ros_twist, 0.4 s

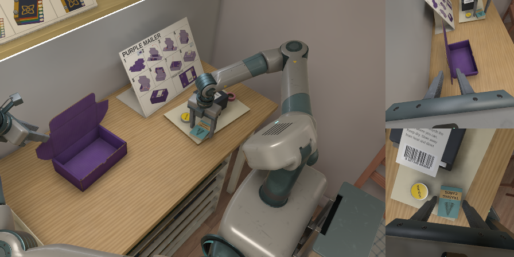R 467 -392 26, 0 -9 -100, -100 -4 0, 82. L 758 139 244, 10 -59 -80, -99 1 -13, 40. Base. Camera 10 509 1097, 33 -60 -73, -81 -57 10

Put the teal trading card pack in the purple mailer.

right_twist: {linear: {x: 0.000, y: -0.001, z: -0.001}, angular: {x: 0.00, y: 0.00, z: 0.00}}
right_gripper: {position: 0.050}
left_twist: {linear: {x: 0.000, y: 0.000, z: 0.000}, angular: {x: 0.00, y: 0.00, z: 0.00}}
left_gripper: {position: 0.040}
cmd_vel: {linear: {x: 0.000, y: 0.000}, angular: {z: 0.000}}
